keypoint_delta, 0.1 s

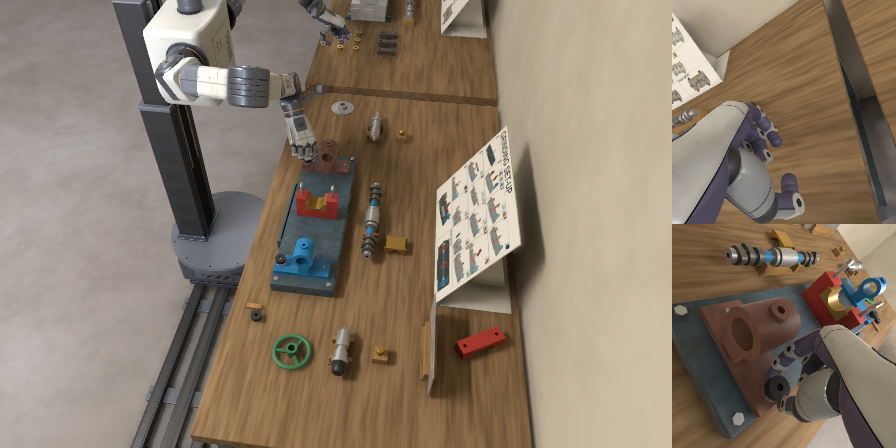R -87 1079 1266, 0 100 0, 39 0 -92, 3, tips 2 34 125, 28 58 126, 7 45 69, -10 42 61, -21 41 56. L -4 1014 1823, 0 100 -1, -98 0 -21, 19, tips 17 -23 107, 17 -71 108, 6 -43 75, -10 -40 66, -21 -39 59. Base. Camera 1145, 0 74 68, 100 0 0

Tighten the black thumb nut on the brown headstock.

R500500500501500496498500504t513509499i495488496m500500499r500500500l500500500 L500500500495500499504500501t500500500i500500500m500500499r500500500l500500500 B500500500
